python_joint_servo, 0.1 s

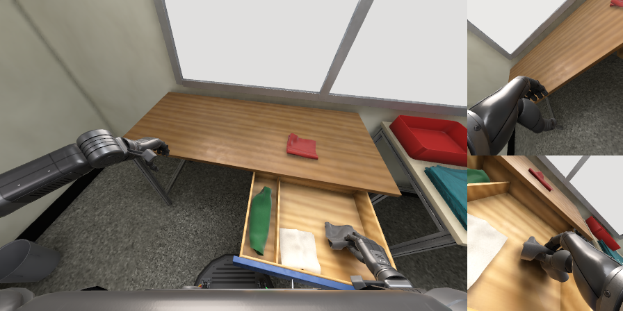R joints -60 25 25 122 23 -21 17, 183 -426 787, 21 -5 -98, 95 -21 21, 0, tips 16 58 121, 21 73 125, 4 74 124, -13 70 122, -28 73 109. L joints 50 71 -56 124 50 -61 44, 439 272 994, 8 -2 -100, -97 21 -8, 56, tips 15 -11 125, 21 -82 125, 4 -83 126, -13 -83 121, -27 -85 109. Torso joints 357. Base. Head 0 49. Camera 69 0 1446, 66 0 -75, 0 -100 0
right.servo_j([-1.042, 0.433, 0.437, 2.137, 0.401, -0.374, 0.289])
right.gripper.move(0.000)
right.move_thumb(0.016, 0.058, 0.121)
right.move_index(0.021, 0.073, 0.125)
right.move_middle(0.004, 0.074, 0.124)
right.move_ring(-0.013, 0.070, 0.122)
right.move_little(-0.028, 0.073, 0.109)
left.servo_j([0.875, 1.236, -0.976, 2.167, 0.871, -1.058, 0.762])
left.gripper.move(0.056)
left.move_thumb(0.015, -0.011, 0.125)
left.move_index(0.021, -0.082, 0.125)
left.move_middle(0.004, -0.083, 0.126)
left.move_ring(-0.013, -0.083, 0.121)
left.move_little(-0.027, -0.085, 0.109)
torso.move(0.357)
base.move(0.000, 0.000, 0.000)
head.move(-0.001, 0.849)

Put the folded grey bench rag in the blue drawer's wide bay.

right.servo_j([-1.058, 0.462, 0.429, 2.136, 0.420, -0.437, 0.300])
right.move_thumb(0.017, 0.068, 0.115)
right.move_index(0.021, 0.064, 0.124)
right.move_middle(0.004, 0.070, 0.123)
